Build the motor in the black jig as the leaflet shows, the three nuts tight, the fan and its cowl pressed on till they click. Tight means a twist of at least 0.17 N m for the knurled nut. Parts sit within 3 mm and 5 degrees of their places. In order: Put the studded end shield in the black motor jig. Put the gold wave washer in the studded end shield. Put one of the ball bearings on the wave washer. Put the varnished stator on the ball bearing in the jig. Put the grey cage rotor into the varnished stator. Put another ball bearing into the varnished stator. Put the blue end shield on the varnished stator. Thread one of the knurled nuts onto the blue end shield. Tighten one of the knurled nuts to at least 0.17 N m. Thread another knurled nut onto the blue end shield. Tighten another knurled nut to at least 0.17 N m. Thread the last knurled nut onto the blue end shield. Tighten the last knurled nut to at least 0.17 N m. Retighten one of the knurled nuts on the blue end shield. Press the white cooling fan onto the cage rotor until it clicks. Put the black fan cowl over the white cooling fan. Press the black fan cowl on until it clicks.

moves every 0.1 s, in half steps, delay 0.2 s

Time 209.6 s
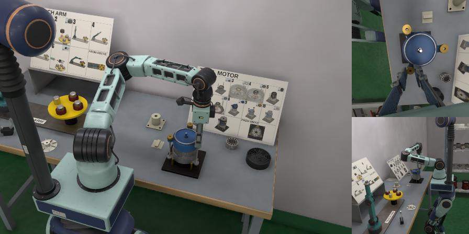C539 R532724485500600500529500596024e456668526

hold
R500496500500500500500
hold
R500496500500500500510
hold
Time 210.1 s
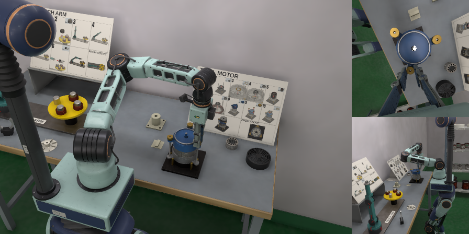C539 R532724485500600500538500592024e457668527

hold
hold
R498502501500492500500
R498502501500454500500e495488498
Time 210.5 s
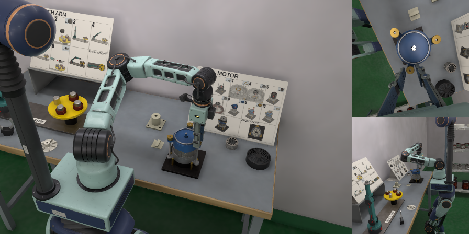C539 R532723485500600500538500593034e457668526

R500500500500412500500e492474494
R500500500498392501500
R500500500497388499500e488462490
R500498500499388498500
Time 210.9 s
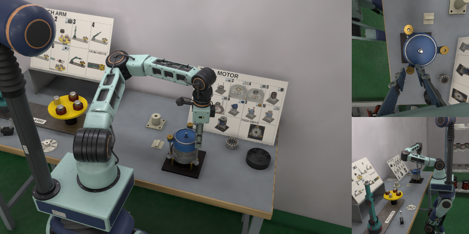C539 R532723485500600500485500599034e455663525

R499498498500390500500e491460486
R500500500498388501500
R500500500497390499500e490460484
R500498500498388501500
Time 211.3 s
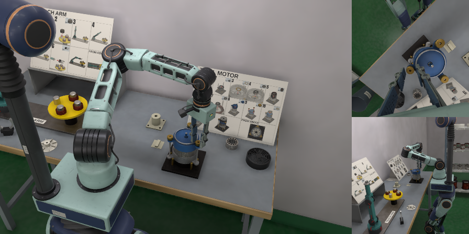C539 R532723485500600500417500555034e453654522

R500500500498388501500e492454477
R500500500500388500500
R500500500500388500500e492452473
R499498498500390500500
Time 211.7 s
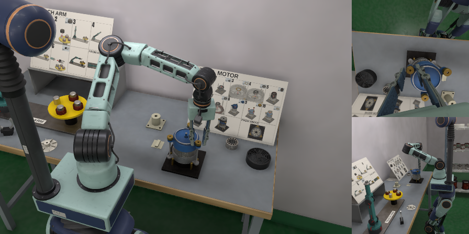C539 R532723485500600500403500474034e451643517

R500500500497388499500e495452468
R500500500499388498500e496454465
R500500500500390500500
R500500500498388501500e503450454
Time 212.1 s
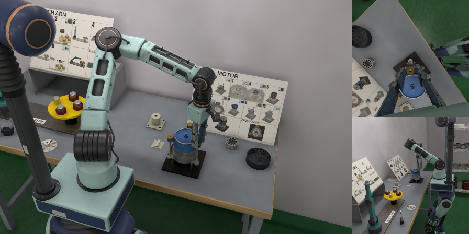C539 R532723485500600500454500411034e450633510

R500498500498390501500
R498500501498388501500e504454452
R500500500500388500500
R500500500500388500500e507458449
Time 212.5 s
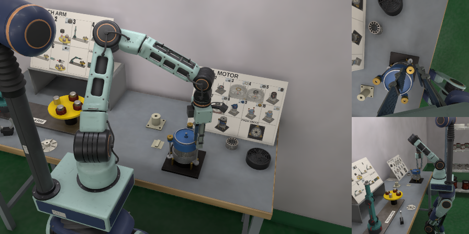C539 R532723485500600500535500406034e451622500

R501498497500392500500
R500500500500390500500e509466448
R500500500499388498500
R498500501499388498500e512472449
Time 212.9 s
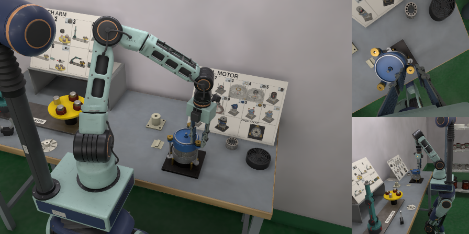C539 R532723485500600500597500474034e454613488

R500500500500388500500
R502500499498388501500
R502498499500390500500e512486462
R498498501500390500500
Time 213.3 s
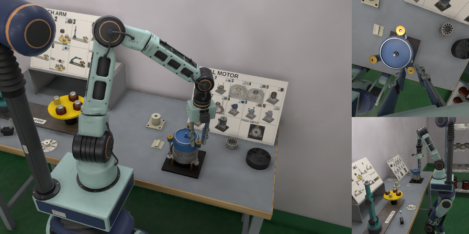C539 R532723485500600500589500546034e457608477

R498500501499396498500
R500500500499436498500
hold
hold
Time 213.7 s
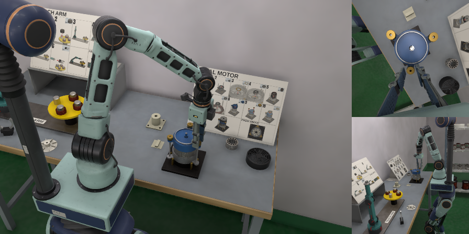C539 R532723485500600500539500592034e459606470

hold
R500500500501500502480
hold
hold
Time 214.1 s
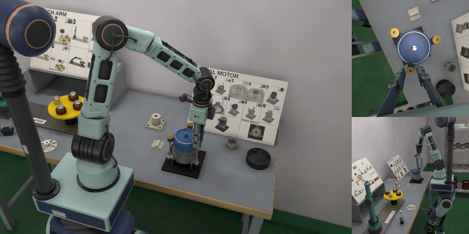C539 R532723485500600500538500593027e459606470

hold
hold
hold
R500500500500526500500
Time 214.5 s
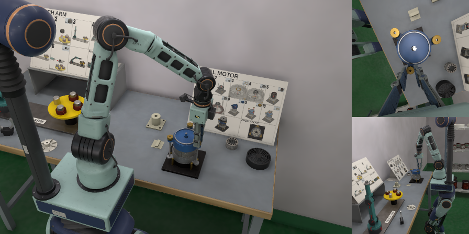C539 R532723485500600500538500593024e459606470

R500500500500570500500e492506524
R500500500500600500500
R500500500500610500500e486514539
R499500498500612500500
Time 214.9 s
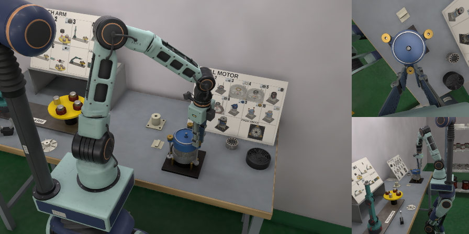C539 R532723485500600500574500568024e458607474

R499500498500614500500e483522548
R499500498500612500500
R499500498500612500500
R499500498498612501500e487534558
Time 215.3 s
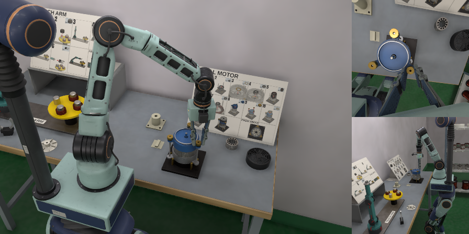C539 R532723485500600501599500490024e455611484

R499500498498610501500
R497500499500610500500e488544562
R497500499500612500500
R497500499500614500500
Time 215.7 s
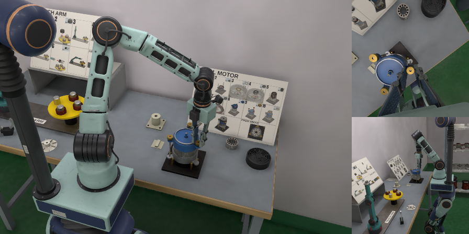C539 R532723485500600501550500414024e452619496

R497500499501610502500e495550553
R497500499501612502500
R498498501500610500500e500554547
R498498501500610500500
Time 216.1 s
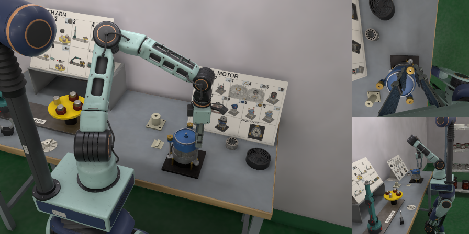C539 R532723485500600500479500402024e451629507

R498498501500612500500e501554540
R498498501500612500500
R498498501502612499500e505552532
R498498501502612499500
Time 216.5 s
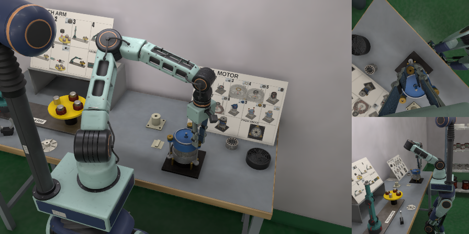C539 R532723485500600500409500459024e451640515

R499498503502612499500e507550525
R499498503500610500500
R499498503500612500500e509546520
R501498502502612499500
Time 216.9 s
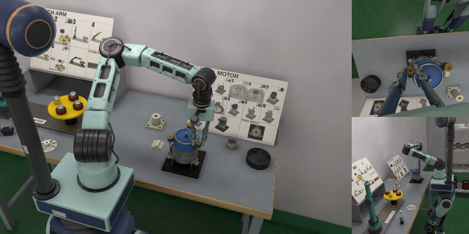C539 R532723485500600500405500531024e452651521

R501498502502612499500e510544516
R501498502502610499500
R501498502502610499500e511542513
R501498502502610499500
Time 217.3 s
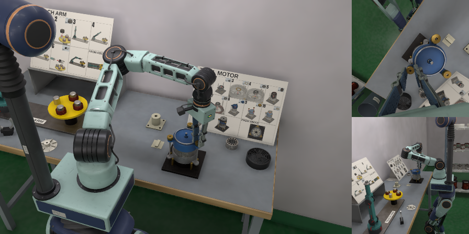C539 R532723485500600500469500595024e454661525

R501498502502612499500e512538509
R501498502502586499500
R501498502502544499500
hold
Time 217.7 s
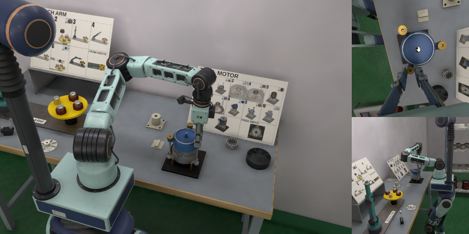C539 R532723485500600500537500593024e457669527

hold
R500498500500498500510
hold
hold
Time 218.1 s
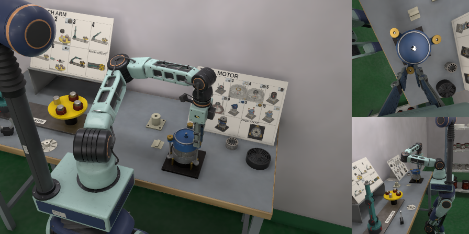C539 R532723485500600500539501592024e457669527

R500500500
R500500500502492499500
R500500500500454500500e495486498
R499500498500412500500e492478496
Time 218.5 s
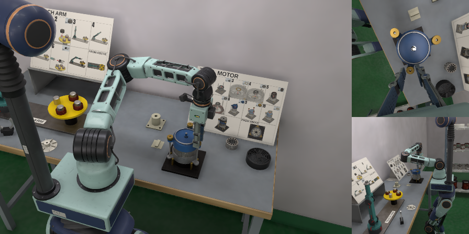C539 R532723485500600500536500593034e457668527

R500500500498392501500
R500500500497388499500
R500500500499388498500e487458488
R499500498500390500500
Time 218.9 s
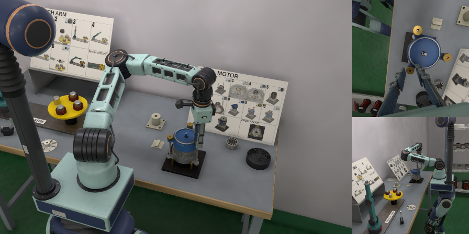C539 R532723485500600500455500589034e454661525

R500500500498388501500e491460486
R500498500498388501500
R500498500497388499500e491458480
R500500500499390498500
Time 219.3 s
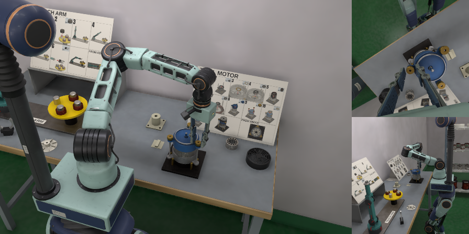C539 R532723485500600500403500526034e453651521

R500500500500390500500e494454477
R500500500498388501500
R500500500498390501500e494452470
R500500500500388500500
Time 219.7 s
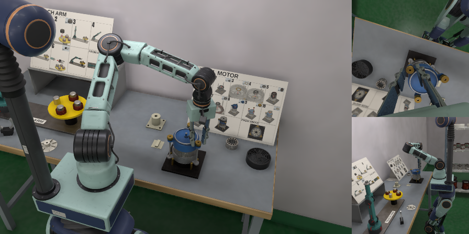C539 R532723485500600500411500455034e451641516

R501498497500388500500e498450465
R499500498499388498500
R500500500497390499500e498454458
R500500500498388501500
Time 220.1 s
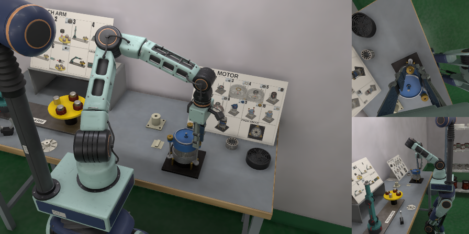C539 R532723485500600500474500403034e451630508

R500498500498388501500e507454453
R500498500500390500500
R498500501500388500500e507458449
R500500500500388500500
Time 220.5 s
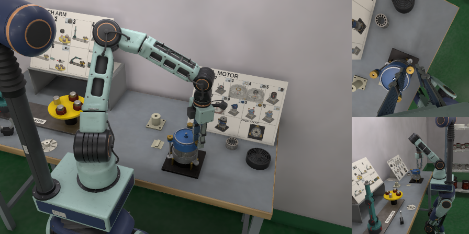C539 R532723485500600500562500422034e452620497

R500500500500388500500e510464445
R500500500500388500500
R500500500497388499500e512472449
R500500500499388498500
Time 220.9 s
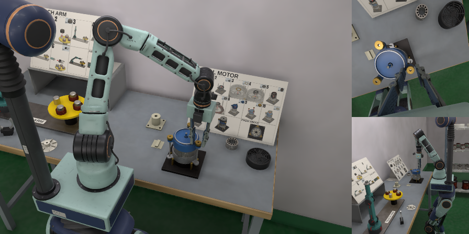C539 R532723485499600500599501484034e455612485

R500500500500388500500e514480455
R500500500500390500500
R501500502500390500500
R500498500500396500500e509490471
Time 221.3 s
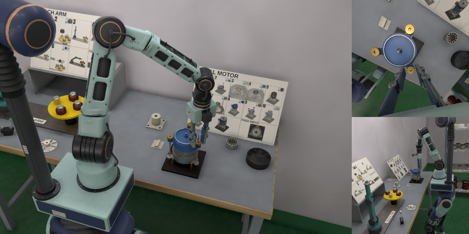C539 R532723485500600500578500563034e458607475

R502498499499436498500
hold
R498500501500498500500
hold
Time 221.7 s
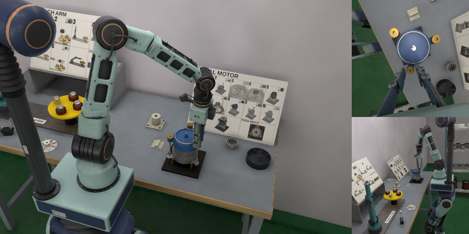C539 R532723485500600500538500592034e459606471

hold
R500500500500500500480
hold
hold
hold
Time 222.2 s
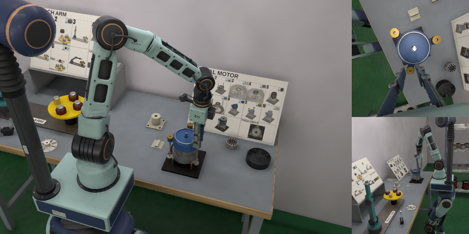C539 R532723485500600500538500592027e459606471

hold
hold
R500500500500508500500
R500500500500546500500
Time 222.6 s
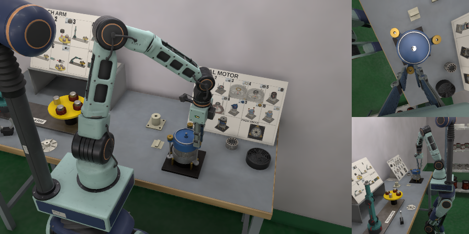C539 R532723485500600500538500592024e459606471

R500500500500588500500
R500500500500608500500e490512538
R500500500500610500500
R499500498500612500500e487520547
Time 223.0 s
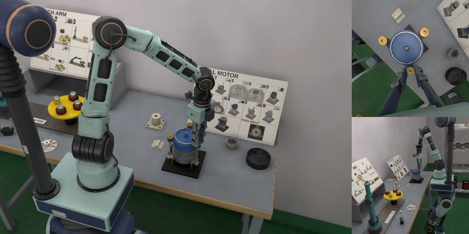C539 R532723485500600500586500551024e457607476

R499500498502612499500
R499500498500612500500e485528552
R499500498500614500500
R499500498500612500500e487538560
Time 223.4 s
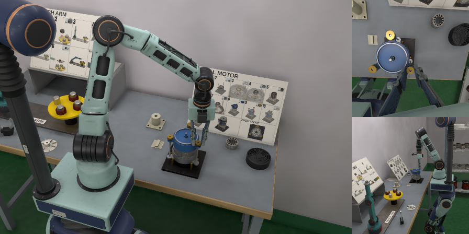C539 R532723485500600501598500480024e454612486

R499500498500610500500
R497500499500612500500e490546561
R497500499501612502500
R497500499501610502500e495550553
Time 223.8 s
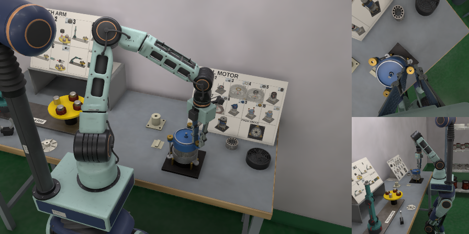C539 R532723485501600500540500409024e451620498

R498500501500610500500
R498500501500612500500e498552547
R498500501501610502500
R498498501501610502500e503552539
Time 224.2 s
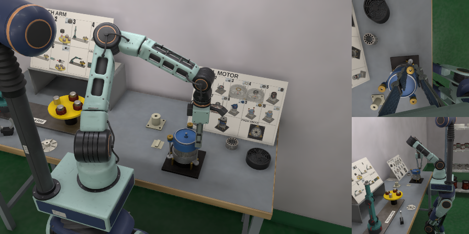C539 R532723485500600500459500409024e450631509

R498498501500610500500
R498498501500610500500e503552533
R498498501502612499500
R498498501502612499500e506550528
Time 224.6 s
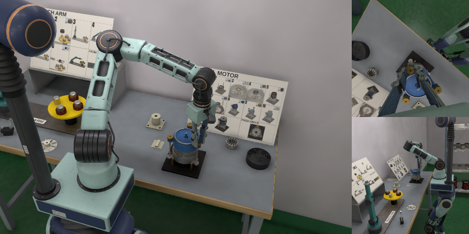C539 R532723485500600500405500469024e451642517

R499498503502612499500
R499498503500612500500e507546521
R499498503500612500500e509550520
R501498502502610499500
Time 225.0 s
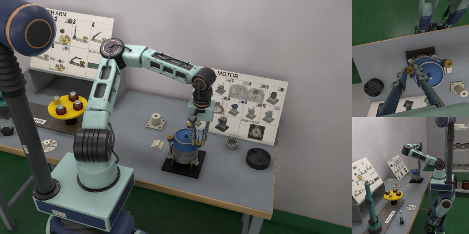C539 R532723485500600500409500541024e453653522

R501498502502612499500e509542514
R501498502502610499500
R501498502502612499500e510540511
R501498502502612499500
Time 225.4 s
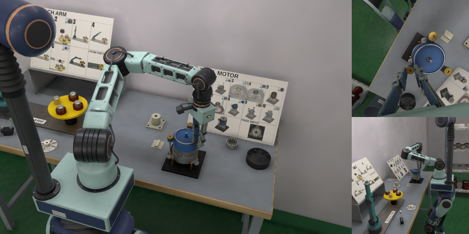C539 R532723485500600500469500595024e455662525

R501498502502604499500e511532507
R501498502502564499500
R501498502502522499500
hold
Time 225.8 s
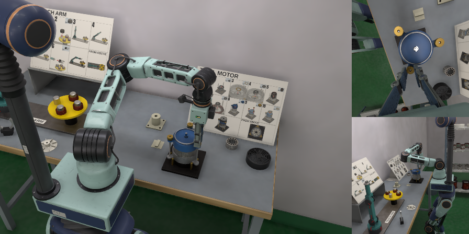C539 R532723485500600500537500593024e457669527

hold
R501498502500500500510
hold
R500498500
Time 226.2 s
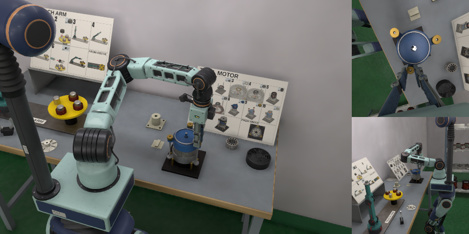C539 R532723485500600500539501592025e457669527

hold
R499500498502492499500
R500500500500454500500e495486498
R500500500498414501500
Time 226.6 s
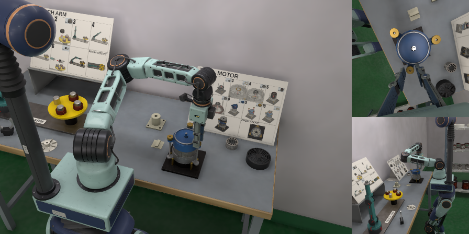C539 R532723485500600500532500595034e457669527

R500500500498398501500e489468493
R499500498500394500500
R500500500500392500500e488464491
R500500500499392498500
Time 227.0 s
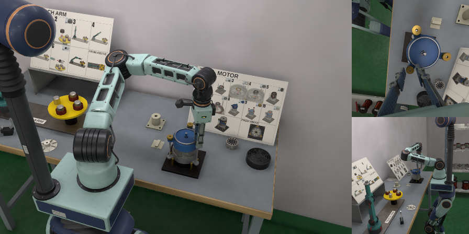C539 R532723485500600500468500595034e455662525

R500500500499394498500e489464487
R499500498498394501500
R500500500498392501500e491458482
R500498500498392501500
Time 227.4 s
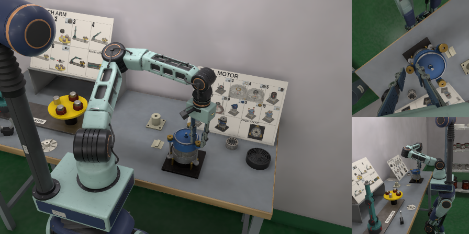C539 R532723485500600500405500532034e453653522

R500498500499394498500e491456480
R500500500500392500500
R499500498498392501500e495456474
R500500500497392499500
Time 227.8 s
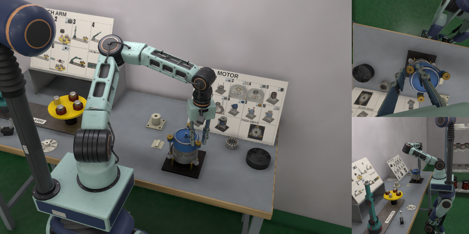C539 R532723485500600500407500464034e451643517

R500500500499392498500e494452466
R500500500500392500500
R500500500498394501500e501454461
R500498500498394501500
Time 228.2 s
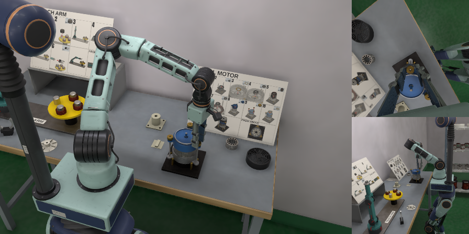C539 R532723485500600500462500407034e450632510

R500498500498392501500e504454456
R500500500500394500500
R500500500500392500500e506458451
R499500498500394500500
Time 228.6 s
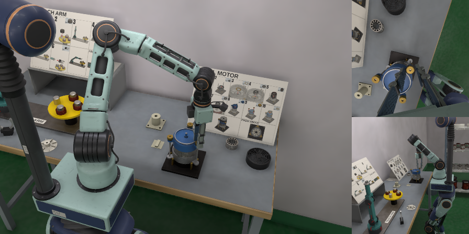C539 R532723485500600500541500409034e451622500

R500500500500394500500e510462450
R500500500500394500500
R500500500497392499500e510468450
R500500500499400498500
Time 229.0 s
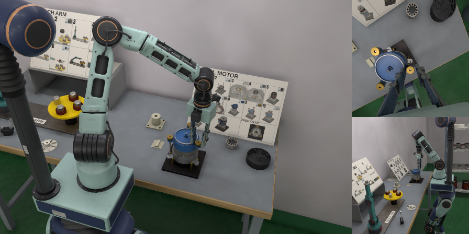C539 R532723485500600500594501466034e454614489

R498500501500438500500
R500498500500478500500
hold
hold
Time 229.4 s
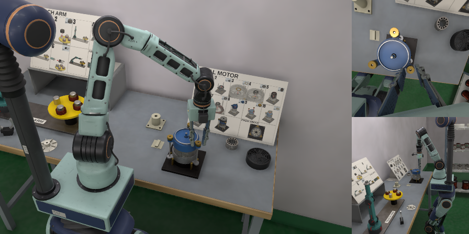C539 R532723485500600500599500513034e455610482

R500500500500500500480
hold
hold
hold
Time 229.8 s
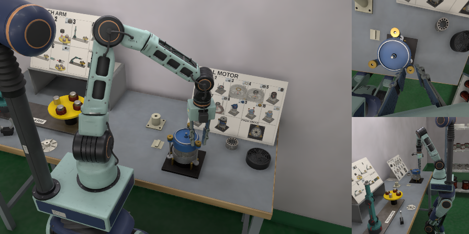C539 R532723485500600500599500514024e455610482

hold
hold
R500500500500506500500
R500500500500536500500e494512524
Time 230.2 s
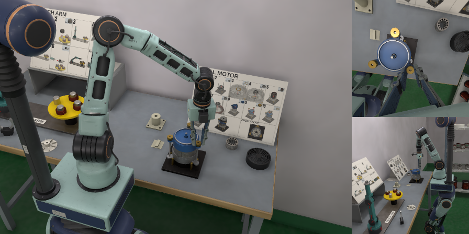C539 R532723485500600500599500514024e455610482

R500500500500568500500
R500500500500582500500
R500500500500586500500e490528544
R500500500500584500500
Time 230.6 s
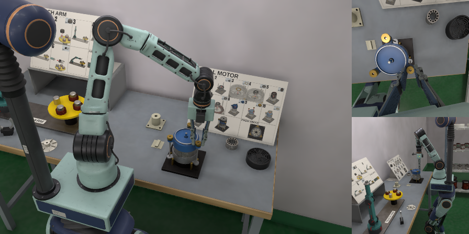C539 R532723485500600500596500472024e454613487

R500500500500582500500e493532545
R500500500500572500500
R500500500500564500500
R500500500500560500500e496526531
